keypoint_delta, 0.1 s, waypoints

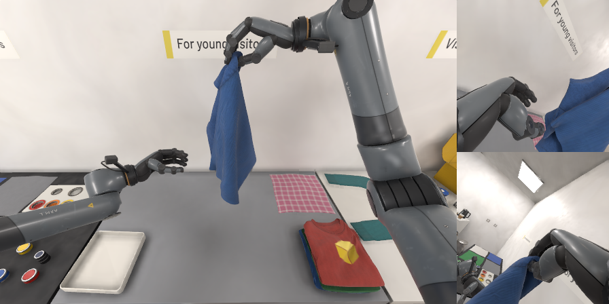R 12 74 473, -69 71 11, -69 -70 15, 0, tips 16 44 121, 24 57 124, 6 57 124, -13 52 121. L -153 371 466, 99 13 -2, -2 1 -100, 45, tips 17 -16 124, 26 -78 125, 6 -79 125, -15 -79 121. Base. Head 0 35. Camera 1466, 0 57 82, 100 0 0

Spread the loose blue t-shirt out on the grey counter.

R500500498503503502497496503t505525486i498482492m500490495r500500500 L518499514497496499503496470t501486498i499508499m500505499r500503500 B500500500 E500504
